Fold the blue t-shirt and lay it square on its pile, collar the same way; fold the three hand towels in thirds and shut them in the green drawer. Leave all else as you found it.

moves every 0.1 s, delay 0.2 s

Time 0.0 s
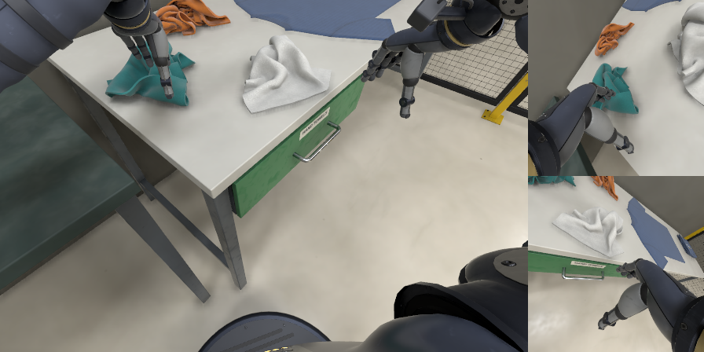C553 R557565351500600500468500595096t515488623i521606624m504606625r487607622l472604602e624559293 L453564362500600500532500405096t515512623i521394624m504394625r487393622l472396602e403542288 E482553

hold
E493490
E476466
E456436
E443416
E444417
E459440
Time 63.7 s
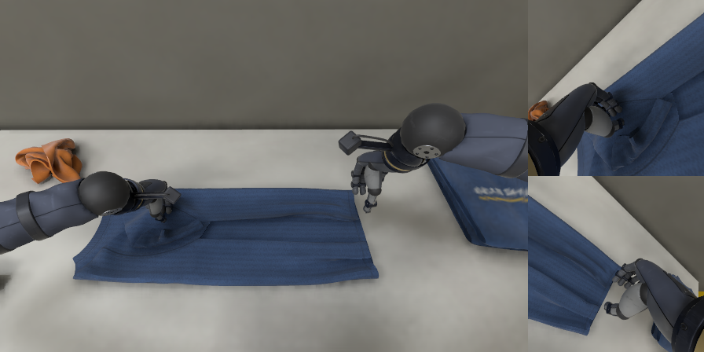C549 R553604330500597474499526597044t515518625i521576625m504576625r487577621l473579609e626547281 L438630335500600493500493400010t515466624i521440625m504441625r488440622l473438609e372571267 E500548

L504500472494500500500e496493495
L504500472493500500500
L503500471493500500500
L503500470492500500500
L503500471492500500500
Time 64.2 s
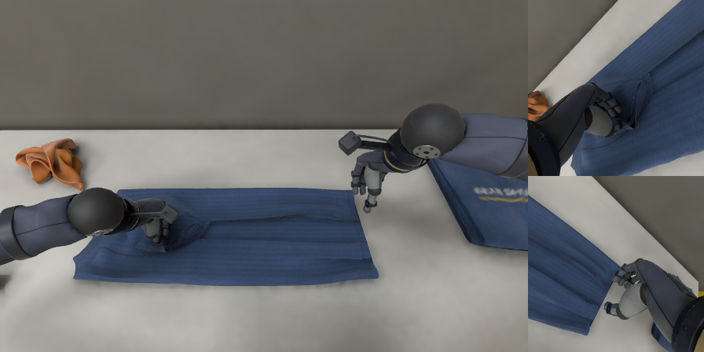C549 R553604330500597474499526597044t515518625i521576625m504576625r487577621l473579609e626547281 L440630320500598483500483402010t515466624i521440625m504441625r488440622l473438609e370568264 E500548

L502500472492500500500
L502500475492500500500
L501498478492500500500
L500490481492500500500
L499481485492500500500
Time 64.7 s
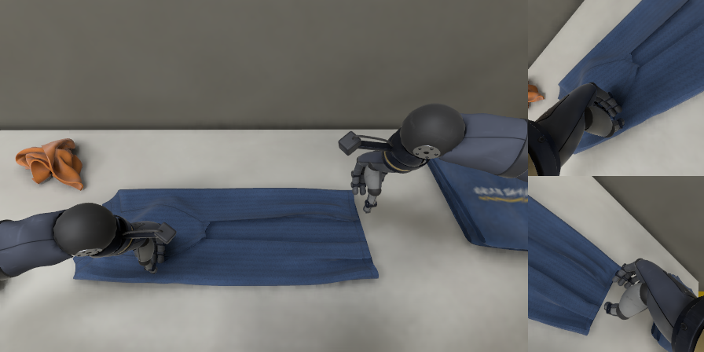C548 R553604330500597474499526597044t515518625i521576625m504576625r487577621l473579609e626547281 L442630304500595469500469405010t515466624i521440625m504441625r488440622l473438609e368567261 E500548

L499475490493500500500
L498473495494500500500
L497472499496500500500
L497472501497500500500
L496472503
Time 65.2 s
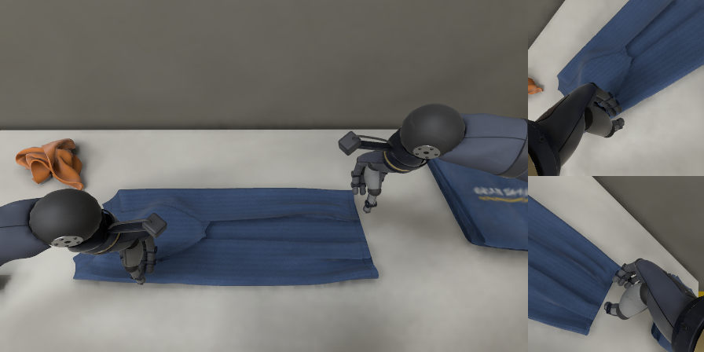C548 R553604330500597474499526597044t515518625i521576625m504576625r487577621l473579609e626547281 L441620296501590457501457410010t515466624i521440625m504441625r488440622l473438609e367563260 E500548

L496474505498500500500
L497479505
L497485505
L498492503499500500500
hold
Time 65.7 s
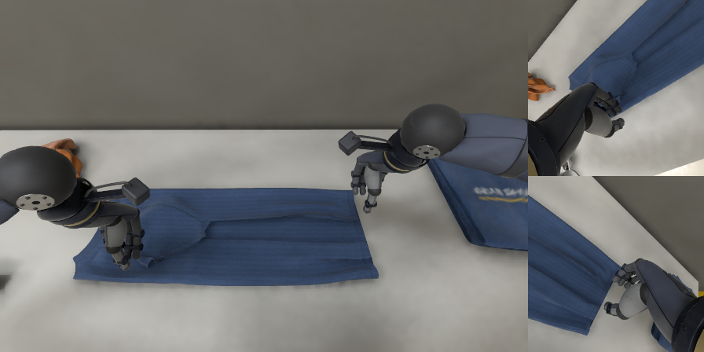C548 R553604330500597474499526597044t515518625i521576625m504576625r487577621l473579609e626547281 L439605297501589454501454411010t515466624i521440625m504441625r488440622l473438609e367559261 E500548

hold
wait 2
R499501499499500501500
R495503497497500503500
R492504495496499506500
R489505492495499508500
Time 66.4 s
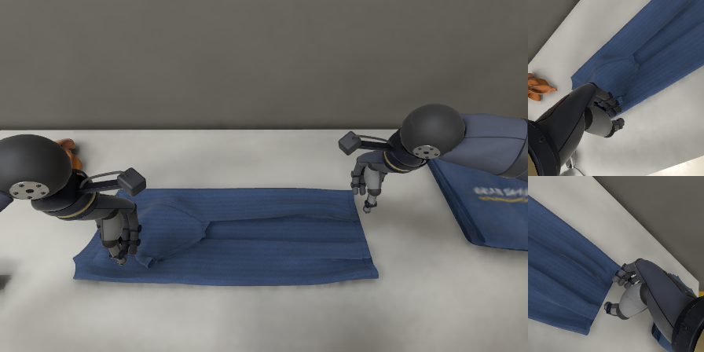C549 R553604329500596473499527596044t515518625i521576625m504576625r487577621l473579609e626548281 L439603298501588453501453412010t515466624i521440625m504441625r488440622l473438609e367558262 E500548

R486506490493500511500
R482506489492500514500
R479505488491501516500
R476503487489502518500
R474499488488504521500
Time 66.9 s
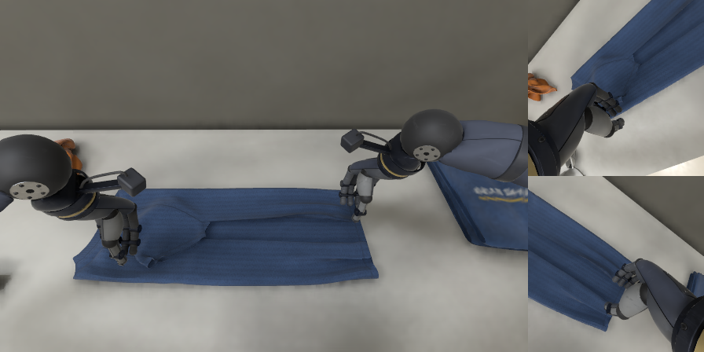C549 R546607325483591463492537593044t515518625i521576625m504576625r487577621l473579609e627550280 L439603298501588453501453412010t515466624i521440625m504441625r488440622l473438609e367558262 E500548

R473495489488506523500
R473491490487508525500
R473485494486510526500
R475480499485513527500e504509492
R478475504483516528500e505507491
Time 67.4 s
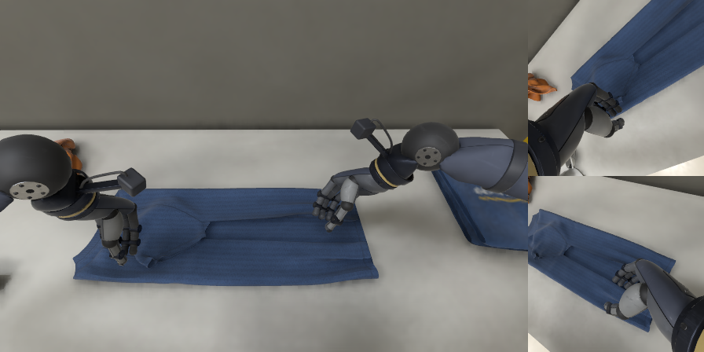C549 R528603317443562447481553583044t515518625i521576625m504576625r487577621l473579609e628558277 L439603298501588453501453412010t515466624i521440625m504441625r488440622l473438609e367558262 E500548

R483471509481519528500e505508490
R488468514479522528500e504508490
R494466519477523528500e504506490
R499466523474524527500e504503491
R505468527470525527500e504502491
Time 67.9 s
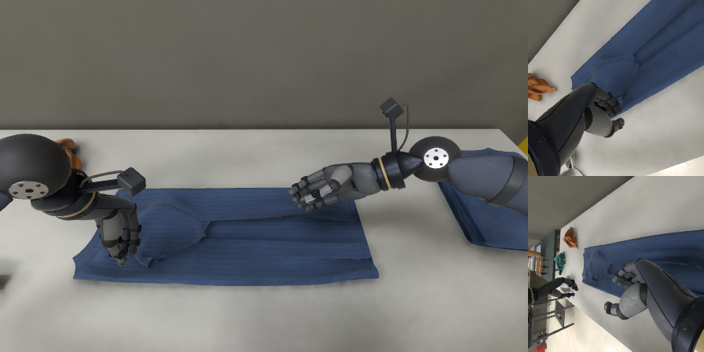C549 R517588321410511459476567571044t515518625i521576625m504576625r487577621l473579609e630561273 L439603298501588453501453412010t515466624i521440625m504441625r488440622l473438609e367558262 E500548

R511472529468525527500e504502491
R517477530466524527500e504502491
R521482531463524527500 Le501497501
R525490530462523526500
R528498528462523526500
